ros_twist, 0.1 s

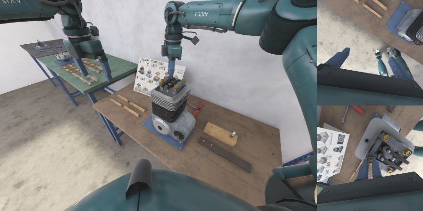R 572 -127 358, -1 0 -100, -100 0 1, 11. L 525 183 386, 0 0 -100, -46 -89 0, 110. Base. Head -7 43. Camera 111 -11 582, 73 -9 -68, -13 -99 0

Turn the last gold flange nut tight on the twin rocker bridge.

right_twist: {linear: {x: 0.000, y: 0.000, z: 0.000}, angular: {x: 0.01, y: -0.03, z: -0.35}}
right_gripper: {position: 0.026}
left_twist: {linear: {x: 0.000, y: 0.000, z: 0.000}, angular: {x: 0.00, y: 0.00, z: 0.00}}
left_gripper: {position: 0.110}
cmd_vel: {linear: {x: 0.000, y: 0.000}, angular: {z: 0.00}}
head: {pan: 0.00, tilt: 0.00}
